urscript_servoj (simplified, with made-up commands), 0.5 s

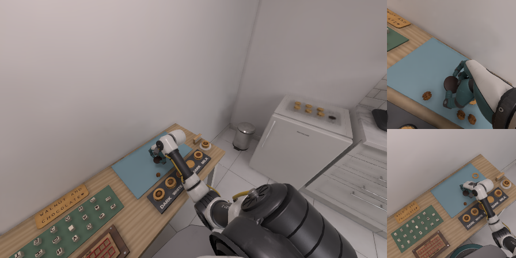R joints 20 6 100 26 -84 -5, 525 -187 57, -6 23 -97, 97 26 1, 27, tips 16 18 107, 17 76 108, 7 45 65, -10 42 57, -22 42 52. Torso joints 399. Base. Camera 63 -58 661, 58 -49 -65, -64 -77 1
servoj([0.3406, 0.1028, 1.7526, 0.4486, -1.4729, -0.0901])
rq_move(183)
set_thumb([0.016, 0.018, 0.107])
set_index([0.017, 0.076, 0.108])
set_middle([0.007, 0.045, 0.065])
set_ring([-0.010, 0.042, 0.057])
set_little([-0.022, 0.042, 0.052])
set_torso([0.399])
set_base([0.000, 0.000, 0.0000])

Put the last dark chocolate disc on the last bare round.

servoj([0.0547, 0.5715, 1.9814, 0.8411, -1.3045, 0.0637])
rq_move(224)
set_thumb([0.016, 0.022, 0.106])
set_index([0.017, 0.073, 0.107])
set_ring([-0.010, 0.041, 0.058])
set_little([-0.021, 0.041, 0.052])
